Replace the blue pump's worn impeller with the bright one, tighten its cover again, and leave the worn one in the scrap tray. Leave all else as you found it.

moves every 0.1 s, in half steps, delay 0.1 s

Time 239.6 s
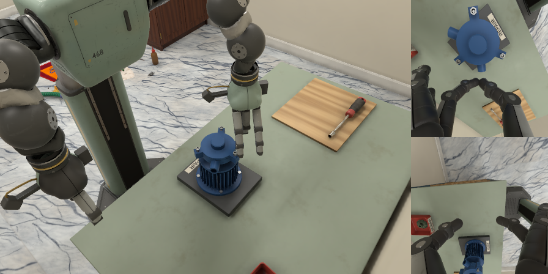C547 R433631327500600500424500565059t500461637i523602630m500537639r477603629e361548337 L514636382500600501472499596000t500507644i523409638m500493646r477409638e516546455

L478504447497442499500e473524446
L487502468497462499500e481516467
L494498487
L497496499497496499500
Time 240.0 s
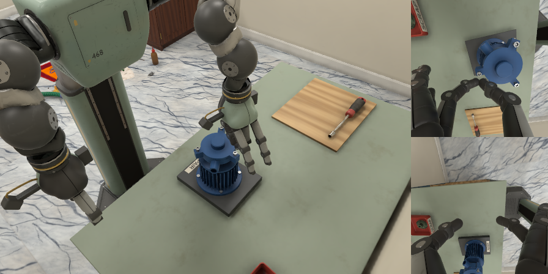C547 R433631327500600500424500566059t500461637i523602630m500537639r477603629e361548337 L510637373500600501444499583000t500507644i523409638m500493646r477409638e512549447

hold
hold
hold
hold
hold
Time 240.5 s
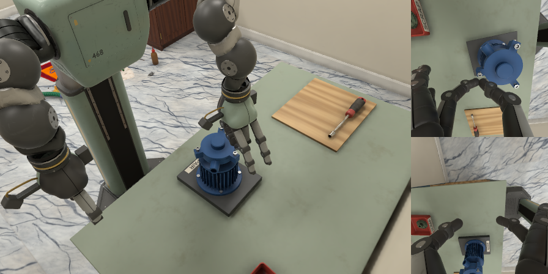C547 R433631327500600500425500566059t500461637i523602630m500537639r477603629e361548337 L510637373500600500444500583000t500507644i523409638m500493646r477409638e512549447

hold
hold
R500498504 L500498504
R502498506 L502498506
R502498506
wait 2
